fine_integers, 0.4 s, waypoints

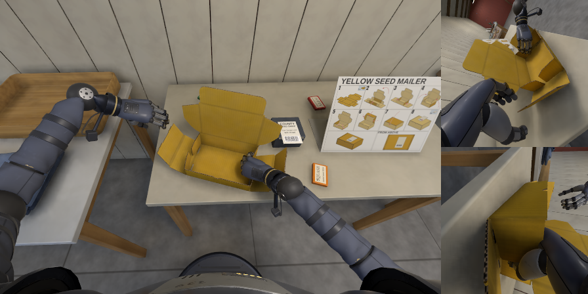R 503 -119 32, 79 -13 -61, 16 99 0, 0, tips 16 44 121, 22 56 126, 5 53 125, -13 51 121, -28 50 110. L 578 236 167, 37 -14 -92, 6 99 -12, 55, tips 15 -14 124, 21 -81 125, 4 -85 125, -12 -86 122, -27 -84 111. Base. Head 0 55. Camera 120 0 686, 58 0 -82, 0 -100 0
50254,-11923,3248,1766,22161,-904,0,1636,4390,12123,2173,5571,12592,489,5304,12531,-1273,5080,12106,-2782,5039,10966,57817,23607,16747,533,27545,-1883,5456,1530,-1355,12418,2104,-8146,12519,447,-8475,12498,-1232,-8648,12160,-2669,-8423,11053,0,0,0,16,9584

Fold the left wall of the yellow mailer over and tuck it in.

50101,-12102,2064,1626,21792,-1156,55,2088,7610,10113,1877,3058,11286,499,4110,11836,-1205,4708,11936,-2729,4880,10908,60193,25955,10572,2494,26526,-2761,6216,1496,-826,12443,2125,-8501,12518,444,-8564,12553,-1235,-8628,12160,-2672,-8668,10949,3,-1,1,18,9584
